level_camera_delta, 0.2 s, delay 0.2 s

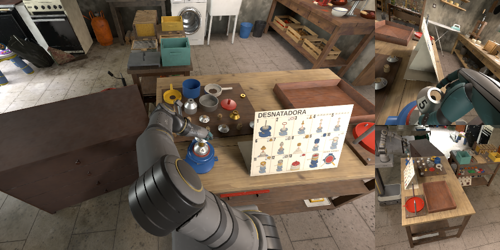R 59 543 418, 18 90 40, 92 -2 -38, 38, tips 12 5 104, 13 75 105, 5 37 60. Base. Head -6 49. Camera 741, 0 75 66, 100 0 0

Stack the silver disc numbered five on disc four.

R501513500499500500498t500502500i500499500m500500500
